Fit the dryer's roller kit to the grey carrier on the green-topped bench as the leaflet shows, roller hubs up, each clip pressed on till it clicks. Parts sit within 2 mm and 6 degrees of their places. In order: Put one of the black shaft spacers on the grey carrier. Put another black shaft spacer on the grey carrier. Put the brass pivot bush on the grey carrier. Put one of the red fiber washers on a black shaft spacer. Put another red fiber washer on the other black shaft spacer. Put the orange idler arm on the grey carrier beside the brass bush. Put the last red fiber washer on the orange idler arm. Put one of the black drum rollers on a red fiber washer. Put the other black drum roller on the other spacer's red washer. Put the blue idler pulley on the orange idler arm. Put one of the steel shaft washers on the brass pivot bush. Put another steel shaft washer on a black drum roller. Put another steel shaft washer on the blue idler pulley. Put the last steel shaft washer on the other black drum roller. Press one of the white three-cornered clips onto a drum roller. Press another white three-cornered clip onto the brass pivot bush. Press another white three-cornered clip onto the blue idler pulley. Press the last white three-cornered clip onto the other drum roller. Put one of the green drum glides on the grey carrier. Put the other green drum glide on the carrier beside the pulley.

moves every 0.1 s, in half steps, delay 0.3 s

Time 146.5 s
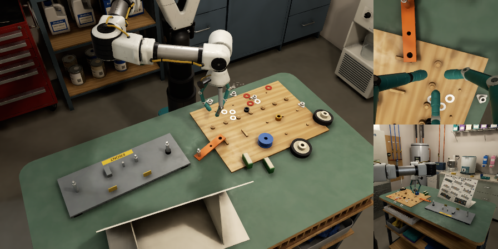C547 R523740490499600500484500599032t500478699i519511700m481511700e434662491

R613528585499530497500
R597538573501526498500
R570548552501518498500
R544550533501512498500
R520538518
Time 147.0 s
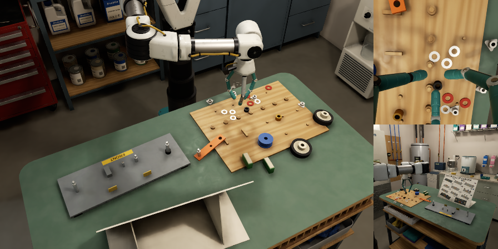C547 R550744508499600500506500600032t500478699i519511700m481511700e463665493

R509520509
hold
hold
hold
hold
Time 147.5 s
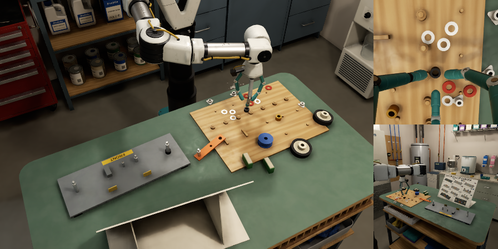C547 R555751512499600501512499599032t500478699i519511700m481511700e469669494

R501510503498506499500
R501522503498512499500
R501534503498516499500
R503540504498518499500
R503544504500518500500
R502544505500514500500
R501534503
